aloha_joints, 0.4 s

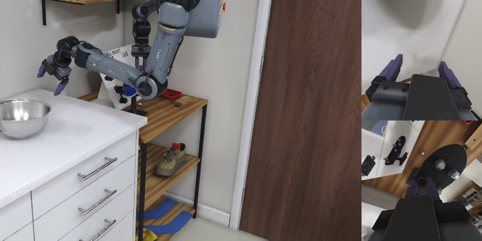R joints 70 81 -102 120 -64 -18 -168, 304 -404 209, 0 0 -100, -92 -40 0, 27. L joints 9 -8 -14 98 1 -75 83, 574 61 243, 52 -22 -83, 78 -27 56, 94. Torso joints 611. Base. Camera -171 1634 787, 11 -92 -37, -99 -15 7
[0.164, -0.143, -0.244, 1.704, 0.010, -1.308, 1.447, 1.00, 1.226, 1.420, -1.772, 2.098, -1.113, -0.308, -2.938, 0.29, 0.611, 0.000, 0.000, 0.000]

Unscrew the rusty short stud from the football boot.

[0.164, -0.143, -0.243, 1.703, 0.009, -1.308, 1.447, 1.00, 1.191, 1.421, -1.733, 2.097, -1.118, -0.310, -2.405, 0.29, 0.611, 0.000, 0.000, 0.000]
